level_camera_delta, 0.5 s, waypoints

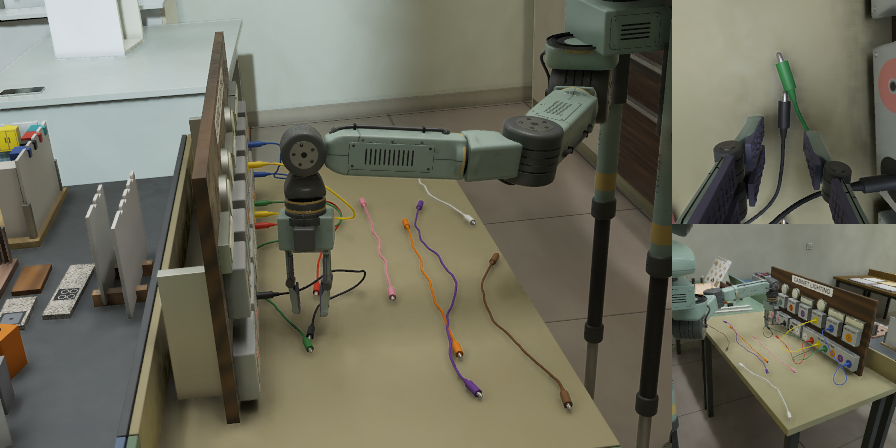R -87 671 1210, -3 99 -11, -100 -3 5, 32. Base. Camera 723, -3 41 91, 100 7 0

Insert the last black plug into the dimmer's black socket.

R501533499504504507485 B500499500
